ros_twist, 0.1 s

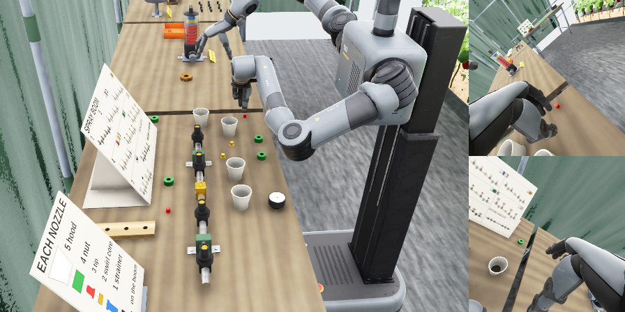R 536 -280 1088, 0 -1 -100, 97 -25 0, 96, tips 17 -13 122, 29 106 123, 6 107 125, -18 107 121. L 436 -176 935, 0 1 -100, 5 100 1, 27, tips 17 -25 124, 25 -68 125, 6 -68 125, -13 -41 67. Base. Camera 622 1250 1716, -9 -81 -57, -100 9 2

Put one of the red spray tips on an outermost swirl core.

right_twist: {linear: {x: 0.000, y: 0.000, z: 0.000}, angular: {x: 0.00, y: 0.00, z: 0.00}}
right_gripper: {position: 0.096}
right_thumb: {thumb_x: 0.000, thumb_y: 0.000, thumb_z: 0.000}
right_index: {index_x: 0.000, index_y: 0.000, index_z: 0.000}
right_middle: {middle_x: 0.000, middle_y: 0.000, middle_z: 0.000}
right_ring: {ring_x: 0.000, ring_y: 0.000, ring_z: 0.000}
left_twist: {linear: {x: -0.041, y: -0.166, z: -0.073}, angular: {x: -0.02, y: 0.03, z: -0.54}}
left_gripper: {position: 0.026}
left_thumb: {thumb_x: 0.000, thumb_y: 0.000, thumb_z: 0.000}
left_index: {index_x: 0.000, index_y: 0.000, index_z: 0.000}
left_middle: {middle_x: 0.000, middle_y: 0.000, middle_z: 0.000}
left_ring: {ring_x: 0.000, ring_y: 0.000, ring_z: 0.000}
cmd_vel: {linear: {x: 0.000, y: 0.000}, angular: {z: 0.00}}
